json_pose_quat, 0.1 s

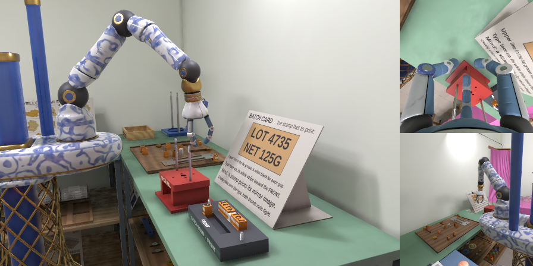R 474 -258 167, 11 6 -99, 27 -96 -3, 35, tips 0 -26 146, 22 13 146, -22 13 147. Base. Camera 100 -1398 422, 31 93 -18, 95 -32 -3
{"arm": {"position": [0.474, -0.258, 0.167], "rotation": [0.023, -0.989, -0.136, -0.059], "gripper": 0.035, "thumb": [0.000, -0.026, 0.146], "index": [0.022, 0.013, 0.146], "middle": [-0.022, 0.013, 0.147]}, "base": [0.000, 0.000, 0.000]}

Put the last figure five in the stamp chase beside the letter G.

{"arm": {"thumb": [0.000, -0.025, 0.146]}, "base": [0.000, 0.035, 0.000]}
